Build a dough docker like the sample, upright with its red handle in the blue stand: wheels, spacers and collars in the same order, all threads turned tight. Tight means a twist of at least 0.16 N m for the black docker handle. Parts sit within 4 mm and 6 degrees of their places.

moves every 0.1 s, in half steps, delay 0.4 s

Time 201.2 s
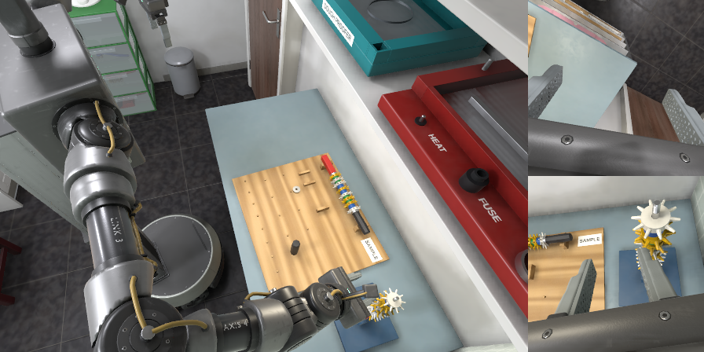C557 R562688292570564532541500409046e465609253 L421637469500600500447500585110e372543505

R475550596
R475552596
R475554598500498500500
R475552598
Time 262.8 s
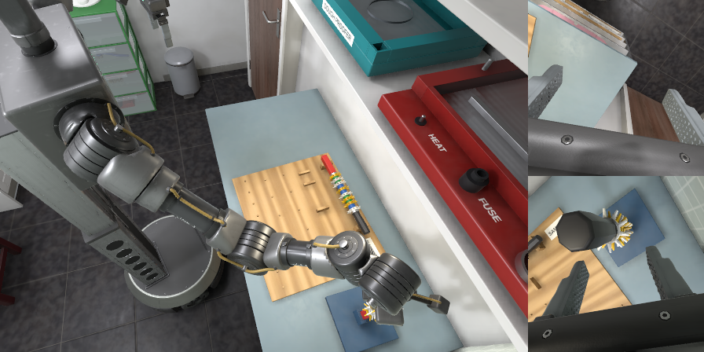C557 R568678278537593506490510401064e493672307 L421637469500600500447500585110e372543505

R460504494503500481500
R480502498503500490500
R496502500
hold
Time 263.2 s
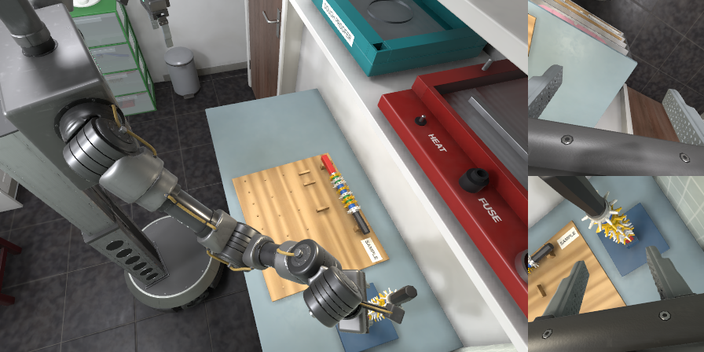C557 R556678276558581509493516401064e485683314 L421637469500600500447500585110e372543505

hold
hold
hold
hold
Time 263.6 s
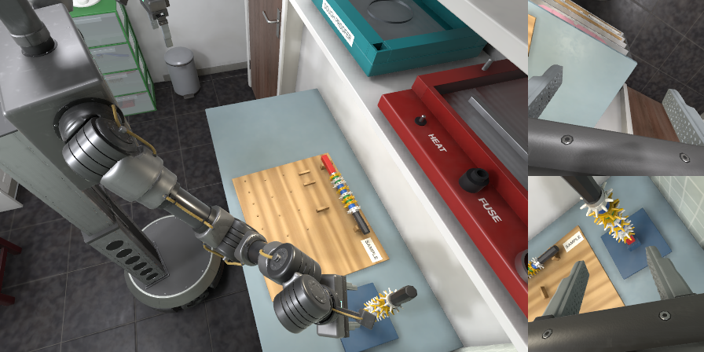C557 R553678276564577510495518402064e484684316 L421637470500600500447500585110e372543505

hold
hold
hold
hold
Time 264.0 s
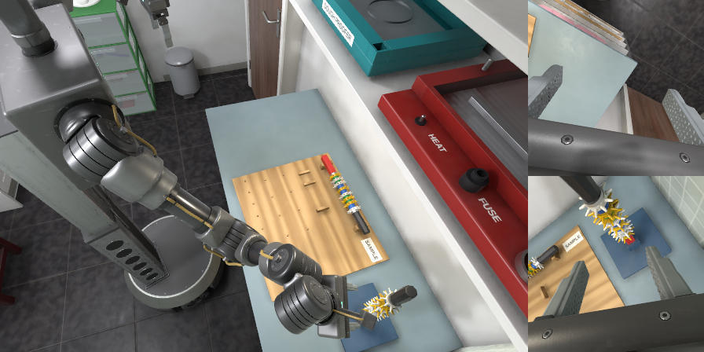C557 R553678275563577510495518402064e484684316 L421637469500600500447500585110e372543505

hold
hold
hold
hold
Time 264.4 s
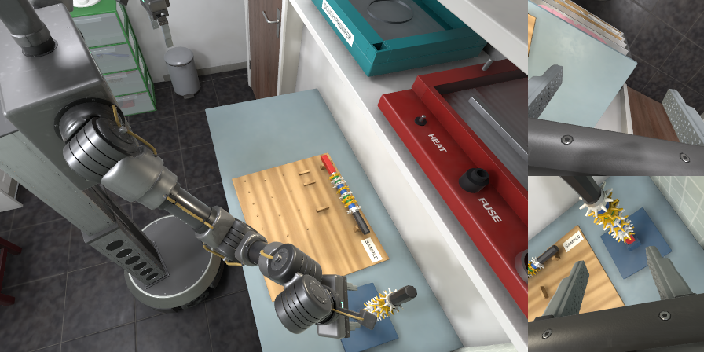C557 R553678275563577510495518402064e484684316 L421637469500600500447500585110e372543505

hold
hold
hold
hold
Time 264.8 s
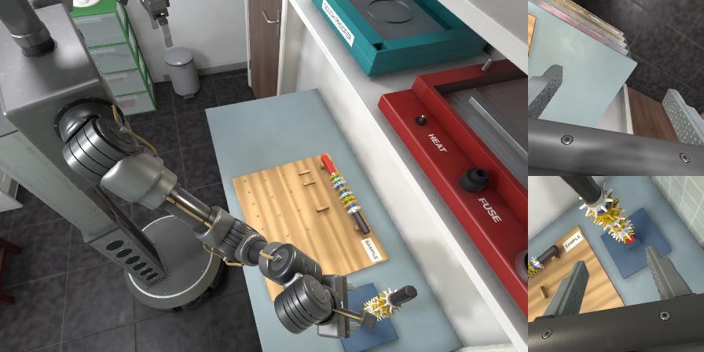C557 R553678275563577510495518402064e484684316 L421637469500600500447500585110e372543505

done
